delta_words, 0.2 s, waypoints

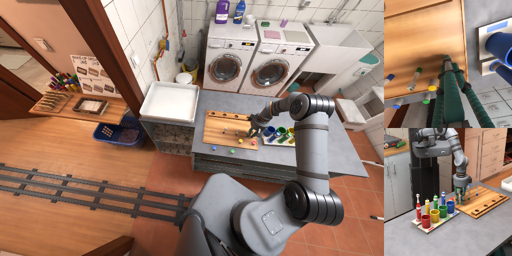R 411 816 413, 0 100 0, 93 0 37, 24. Base. Camera 840, 0 87 50, 100 0 0

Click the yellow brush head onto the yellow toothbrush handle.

R right 0 tipaway 0 close 17 B500500500
